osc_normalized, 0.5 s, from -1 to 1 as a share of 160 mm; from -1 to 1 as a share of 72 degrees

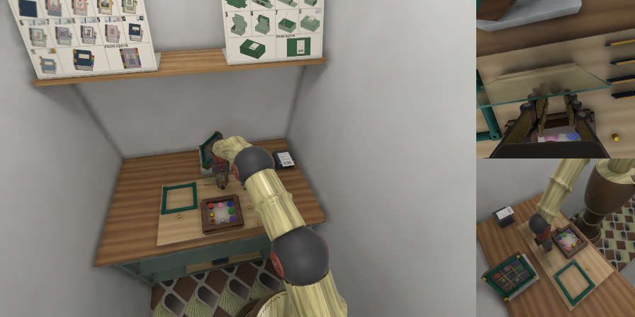R 684 368 76, -1 0 -100, 18 -98 0, 28. Base. Camera 59 206 988, 67 8 -74, 12 -99 0

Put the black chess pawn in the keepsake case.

[0.006, 0.003, -0.141, 0.000, 0.000, 0.000, 0.57, 0.000, 0.000, 0.000]
